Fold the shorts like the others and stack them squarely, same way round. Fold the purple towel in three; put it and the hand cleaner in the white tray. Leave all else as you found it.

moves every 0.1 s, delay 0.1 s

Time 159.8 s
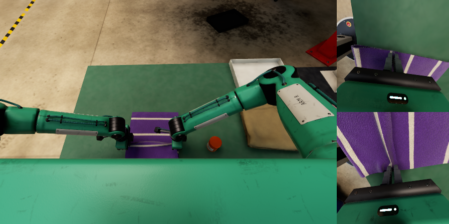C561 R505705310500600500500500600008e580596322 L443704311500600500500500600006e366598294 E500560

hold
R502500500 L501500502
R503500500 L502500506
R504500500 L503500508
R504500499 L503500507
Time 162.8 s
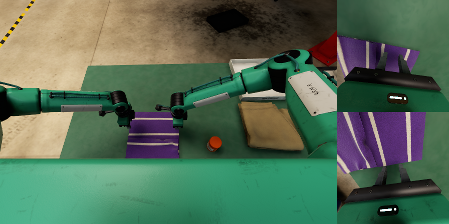C561 R506694337501600500500500600035e580585325 L444693339500600499500501600032e372591304 E500560

R501502539e489501502 L501501538
R501501537e488503502 L502501537
R500501522 L502501522
R501499507 L501499506501500500497
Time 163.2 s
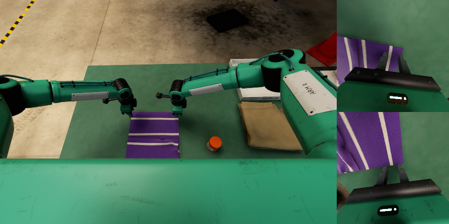C561 R506695353501600499500501600030e576585326 L444694356500600499500501600032e379591308 E500560

L500498498501500500497
R501498498
L500499499
hold
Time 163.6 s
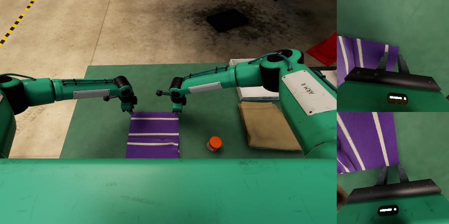C561 R506695354501600500500500600030e576585326 L444693356500600500500500600029e378591309 E500560

hold
hold
hold
R504518502 L498519503
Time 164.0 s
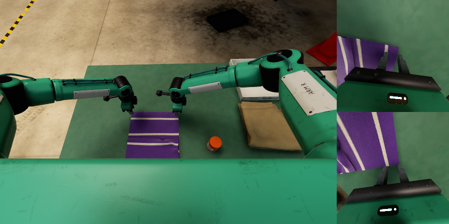C561 R506695354501600500500500600030e576585326 L444694356500600500500500600029e378591308 E500560

R507535505 L496536507e518518503
R506530504 L497530505
R502514502 L499514502
R501507499 L500506499
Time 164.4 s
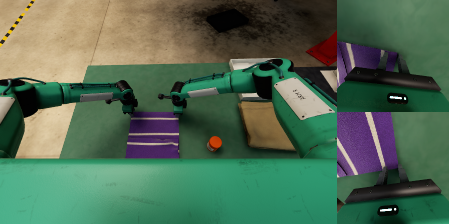C561 R507706356501600499500501600030e573593323 L443705358500600500500500600029e383597308 E500560

R500506497 L500505498
R501503498500500500497
L501501499500500500497
R501503500
